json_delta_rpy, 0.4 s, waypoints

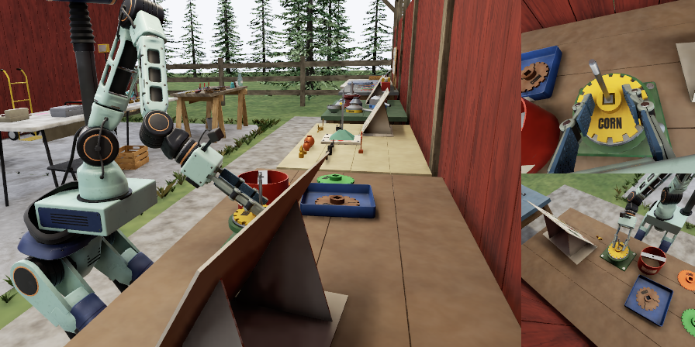R 511 -101 98, 77 14 -62, 19 -98 1, 52. Base. Camera 762 -947 417, -26 93 -27, 96 27 -2

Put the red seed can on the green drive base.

{"arm": {"position": {"x": -10.2, "y": -2.1, "z": 20.9}}, "base": {"forward": 0.1, "left": 0.0, "turn_left": 0.0}}
